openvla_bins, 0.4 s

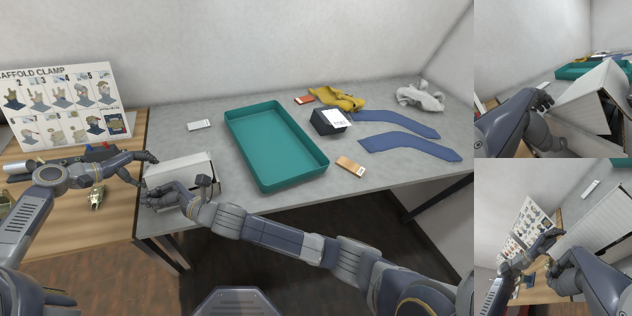R -238 106 519, -98 18 -6, -15 -50 85, 0, tips 13 41 124, 22 49 125, 4 52 124, -13 51 121, -28 53 110. L -295 50 662, 57 45 69, -32 89 -31, 69, tips 15 -5 125, 21 -90 125, 4 -88 125, -13 -89 122, -27 -89 109. Base. Head 0 50. Camera 614, 0 -64 -77

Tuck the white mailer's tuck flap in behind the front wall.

122 121 146 96 137 121 0 128 128 128 128 128 128 128 128 128 128 128 128 128 128 128 128 128 128 128 128 128 177 128 128 128 128 129 128 128 128 128 128 128 128 128 128 128 128 128 128 128 128
